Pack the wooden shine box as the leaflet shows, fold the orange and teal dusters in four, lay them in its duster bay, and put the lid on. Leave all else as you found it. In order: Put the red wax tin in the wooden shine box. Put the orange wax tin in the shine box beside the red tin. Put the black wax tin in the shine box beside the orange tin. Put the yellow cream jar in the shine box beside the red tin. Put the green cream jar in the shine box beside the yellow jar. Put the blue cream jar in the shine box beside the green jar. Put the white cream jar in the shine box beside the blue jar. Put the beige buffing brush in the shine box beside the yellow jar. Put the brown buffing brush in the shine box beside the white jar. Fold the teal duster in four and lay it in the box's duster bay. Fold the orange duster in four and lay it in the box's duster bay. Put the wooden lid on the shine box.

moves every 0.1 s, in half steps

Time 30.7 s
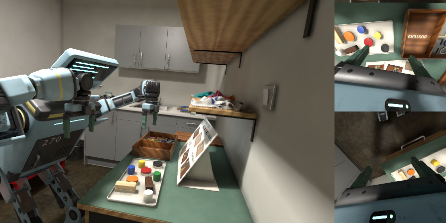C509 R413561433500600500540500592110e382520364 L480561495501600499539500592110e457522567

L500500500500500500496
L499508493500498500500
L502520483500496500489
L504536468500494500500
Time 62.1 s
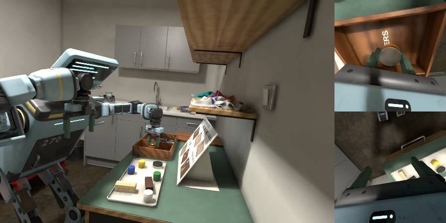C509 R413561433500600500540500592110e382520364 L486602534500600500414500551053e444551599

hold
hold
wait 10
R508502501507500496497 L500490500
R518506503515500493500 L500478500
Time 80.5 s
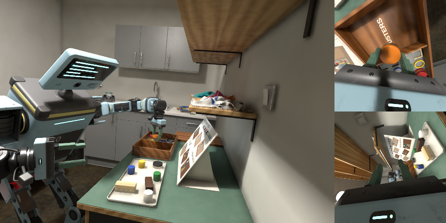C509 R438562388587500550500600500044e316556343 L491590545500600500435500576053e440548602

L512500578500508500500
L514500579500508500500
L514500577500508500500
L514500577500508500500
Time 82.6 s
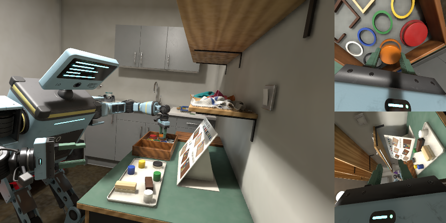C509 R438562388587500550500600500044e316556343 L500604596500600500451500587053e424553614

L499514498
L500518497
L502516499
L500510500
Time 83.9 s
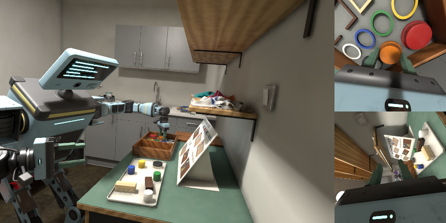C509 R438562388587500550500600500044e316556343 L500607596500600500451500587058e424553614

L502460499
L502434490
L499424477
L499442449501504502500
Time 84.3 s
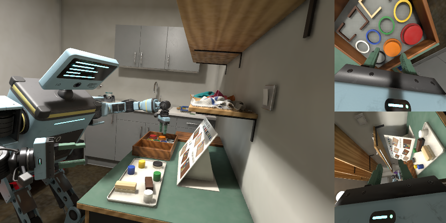C509 R438562388587500550500600500044e316556343 L499593592500600500451500587058e425552613

L499470423501506502503
L499490408500508500500
L498496406500506500500
L496500404498506501500
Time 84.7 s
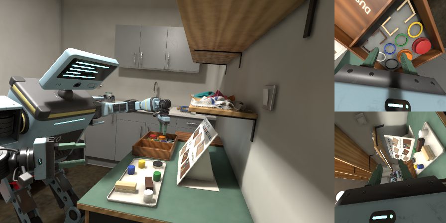C509 R438562388587500550500600500044e316556343 L499591573500600500455500589061e431551609

L498500403498506501500
L499500405500508500500e540492470
L498500406500508500500e540490467
L498500406500506500500e542490466
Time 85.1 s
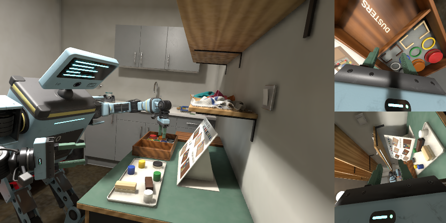C509 R438562388587500550500600500044e316555343 L498591552500600500460500592061e440550603

L498502406498506501503
L499500405498506501500
L499500405499506498500
L498500406499508498500
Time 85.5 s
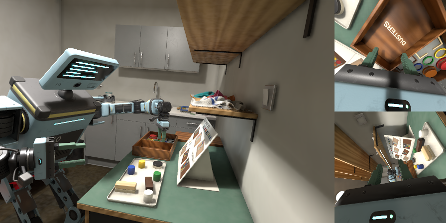C509 R438562388587500550500600500044e316556343 L498591532500600500464500593064e449549593

L498500406500508500500
L498500406500506500500e541490437
L498500406500506500500e537488435
L498500406500506500500
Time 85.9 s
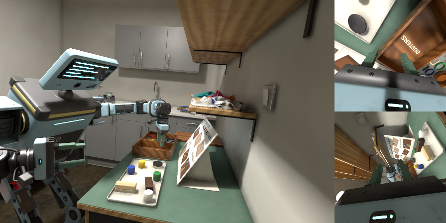C509 R438562388587500550500600500044e316556343 L497591511500600501469499595064e458547579

L499500405499506498503
L499502405499508498500
L499506410500508500500
L497518422500506500500
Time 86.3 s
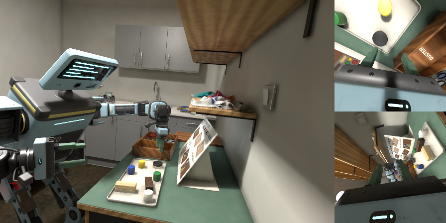C509 R438562388587500549500600500044e316556343 L497592491500600501474499597067e465547563

L497530437
L498534460
L499528477
L500516490
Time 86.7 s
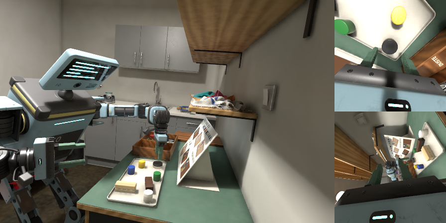C509 R438562388587500550500600500044e316556343 L496598483500600500475500597067e467550555

hold
L500500500
hold
L500502500
L500512500
L500526500500500500497
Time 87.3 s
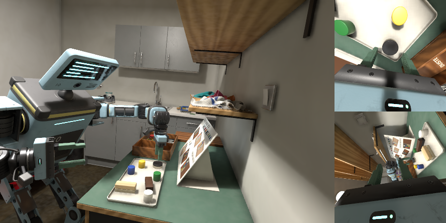C509 R438562388587500550500600500044e316556343 L496599483500600500475500597067e467551554

L503544500e500514500
L503554500e500518500
L500546500e500516500
L500530500
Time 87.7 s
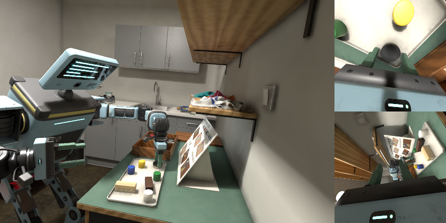C509 R438562388587500550500600500044e316556343 L497609483500600500475500597064e467554554

L500512500
L500504500
hold
hold
L500500500500500500460
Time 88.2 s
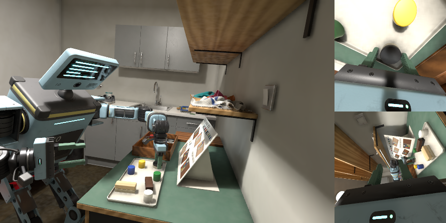C509 R438562388587500550500600500044e316556343 L497611483500600500475500597064e467555554

L500500500500500500460
L500500500500500500460
L500500500500500500490
L500500500500500500490
L500500500500500500490
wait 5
L500482500
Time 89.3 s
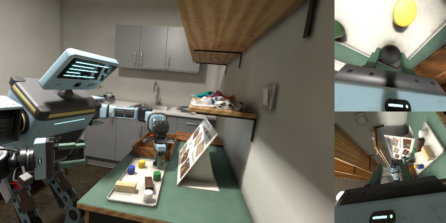C509 R438562388587500550500600500044e316556343 L497611483500600500475500597053e467555554

L500462500
L500438500
L500426503
L506424516
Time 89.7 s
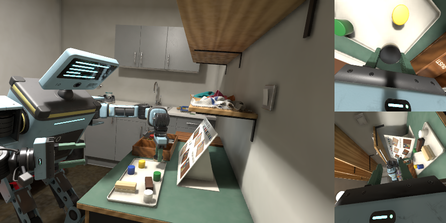C509 R438562388587500550500600500044e316556343 L497599483500600500475500597053e467550555

L508438535
L510462556500496500500
L511486574500492500500
L513500582498492501500
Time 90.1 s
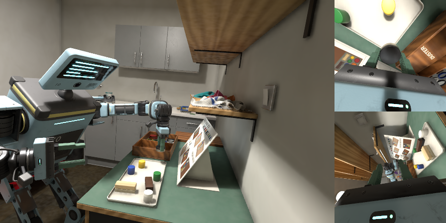C509 R438562388587500550500600500044e316556343 L499590495500600500472500596053e464547563

L516502583498492501500
L515500581501492502500
L515500581503494500500e476496553
L515500581500494500500
